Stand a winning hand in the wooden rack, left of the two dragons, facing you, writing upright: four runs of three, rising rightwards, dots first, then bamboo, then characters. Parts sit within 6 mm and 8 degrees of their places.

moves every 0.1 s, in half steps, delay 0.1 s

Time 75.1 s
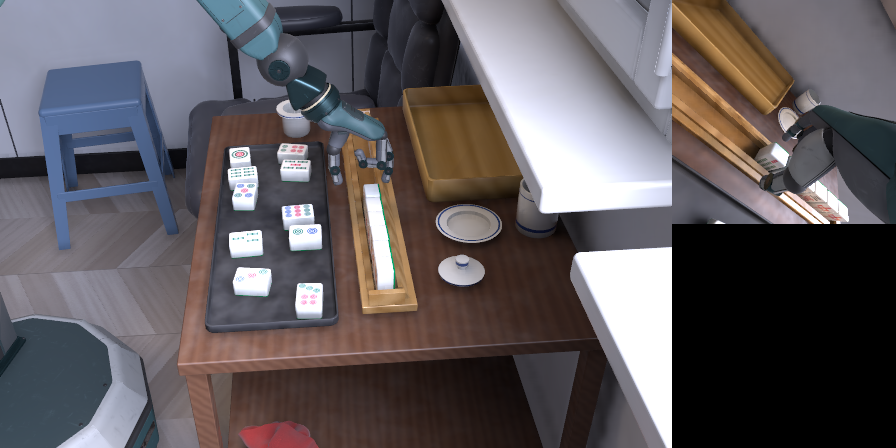C537 R501674521501600492600499503041t515508624i515586625m506544573e415557524

R405498556503496501500
R403502557504496501500
R404506559503494503500
R407512555503494503500
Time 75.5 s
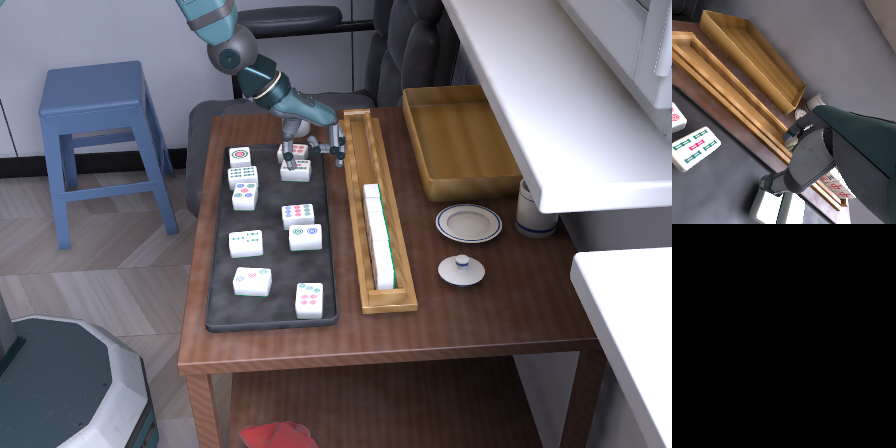C537 R482674532501600495600499506041t515508624i515586626m506544574e412544529

R411518554503494501500
R414526551503494501500
R418532550503492501500
R420534549503492501500
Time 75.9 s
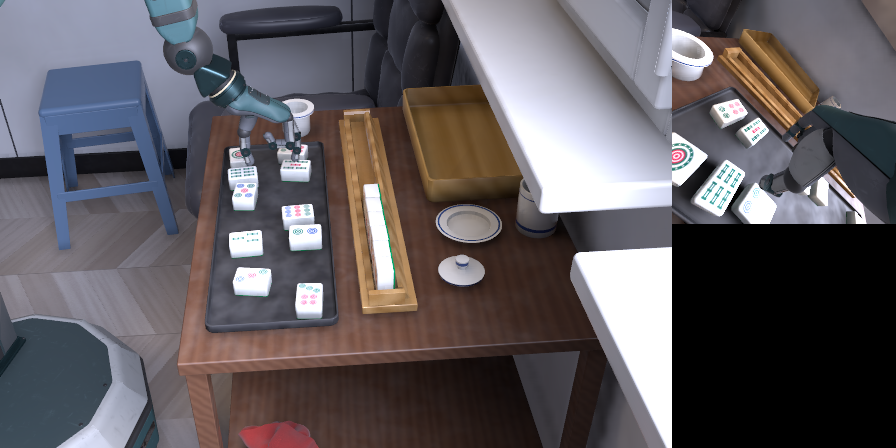C537 R463678542501600497599499511041t515508624i515586626m506544574e411541535

R425532547503492501500
R452520532
R481508513
hold
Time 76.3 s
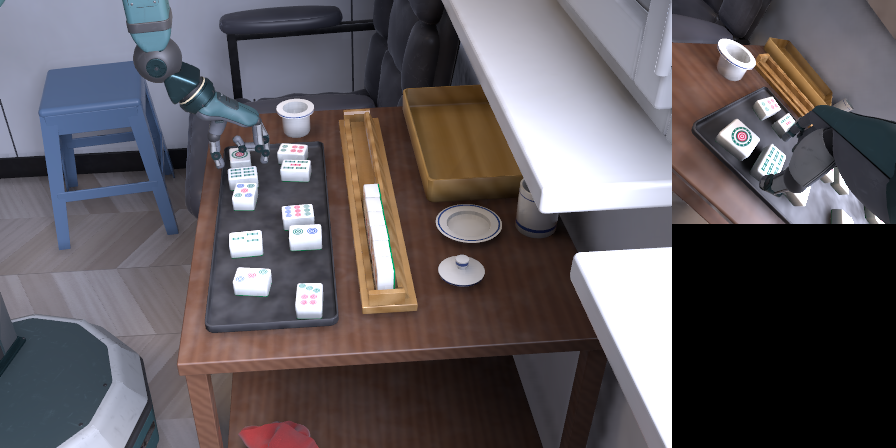C537 R451683549501600498599500515041t515508624i515586626m506544574e411543541

hold
hold
hold
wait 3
R500522500500502500500
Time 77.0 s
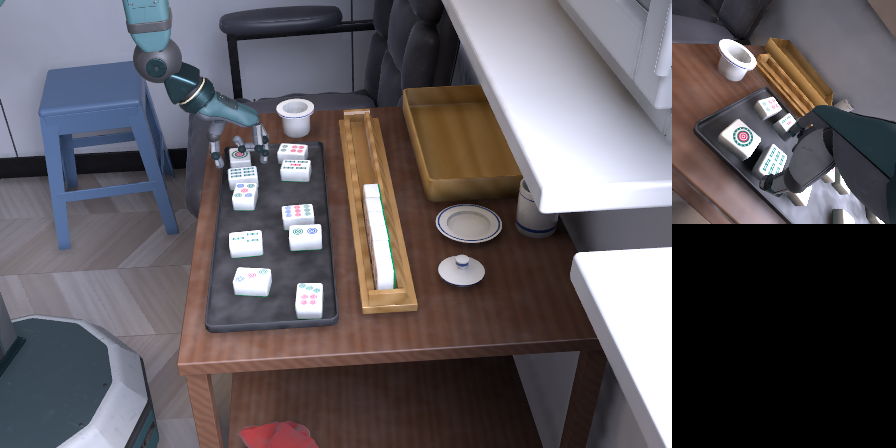C537 R450683550500600498599500515041t515508624i515586626m506544574e411543541

R499540498
R499532498
hold
R498500501500500500500
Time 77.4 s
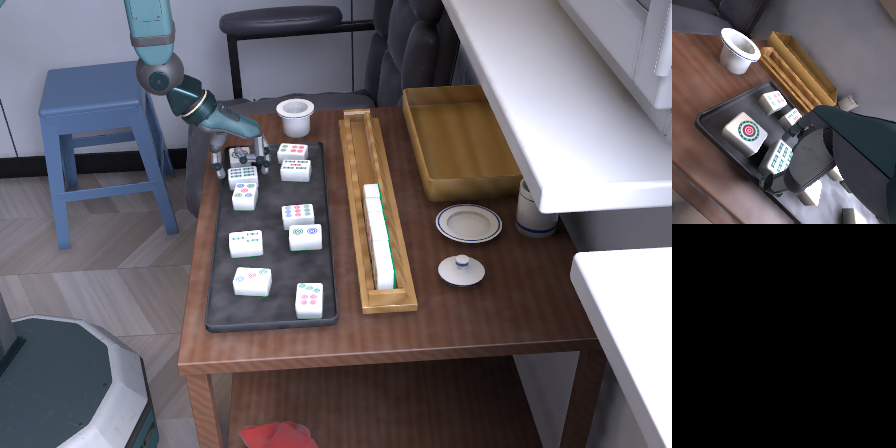C537 R451689549500600498599500515041t515508624i515586626m506544574e413549541

hold
hold
hold
Rt500505500i500495500
hold
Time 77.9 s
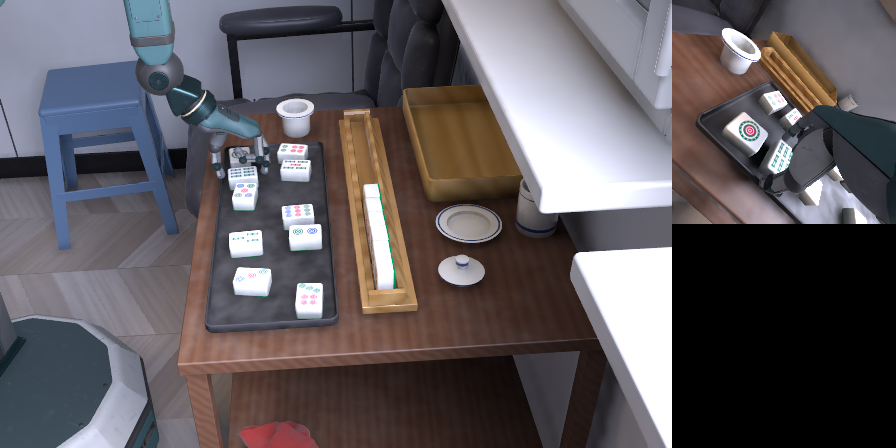C537 R450689549500600499599500515041t515508624i515586626m506544574e413549541

hold
Rt500503500i500495500
Rt500503500i500495500
Rt500503500i500495500
